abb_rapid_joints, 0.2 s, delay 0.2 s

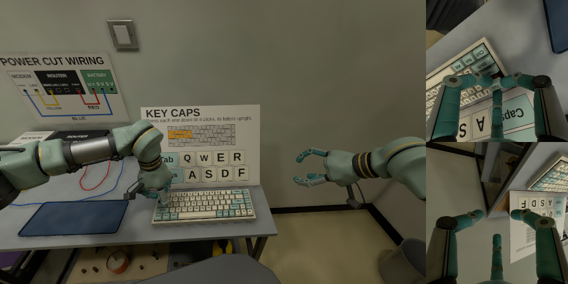R joints -14 59 40 134 109 -98 -7, 395 -406 130, 65 27 -71, 26 80 54, 56, tips 0 -36 147, 31 18 147, -31 18 146. L joints 89 19 -94 96 -124 104 122, 489 39 45, 0 0 -100, 23 97 0, 17, tips 0 16 132, 15 -8 133, -15 -8 133. Torso joints 264. Base. Camera 108 -26 534, 77 -22 -60, -28 -96 0
T_ROB_R: MoveAbsJ [-13.7,58.9,39.8,133.6,108.6,-98.4,-7.0], vmax, fine, tool0;
T_ROB_R: g_MoveTo 55.9;
T_ROB_R: Set_thumb [0.0,-36.0,146.6];
T_ROB_R: Set_index [31.2,18.1,146.5];
T_ROB_R: Set_middle [-31.0,18.0,146.3];
T_ROB_L: MoveAbsJ [89.4,18.6,-93.9,95.9,-123.6,103.7,121.7], vmax, fine, tool0;
T_ROB_L: g_MoveTo 17.1;
T_ROB_L: Set_thumb [0.0,15.5,131.9];
T_ROB_L: Set_index [14.7,-7.9,132.8];
T_ROB_L: Set_middle [-15.4,-8.1,132.7];
Set_torso [264.0];
Set_base [0.0,0.0,0.0];

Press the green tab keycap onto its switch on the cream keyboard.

T_ROB_R: g_MoveTo 55.7;
T_ROB_R: Set_index [31.1,18.0,146.5];
T_ROB_R: Set_middle [-31.0,18.1,146.2];
T_ROB_L: MoveAbsJ [88.6,19.0,-94.2,96.1,-124.2,103.0,121.9], vmax, fine, tool0;
T_ROB_L: g_MoveTo 1.7;
T_ROB_L: Set_thumb [0.0,15.2,131.7];
T_ROB_L: Set_index [12.2,-7.2,131.3];
T_ROB_L: Set_middle [-12.8,-7.6,131.3];
Set_base [0.1,0.1,0.0];
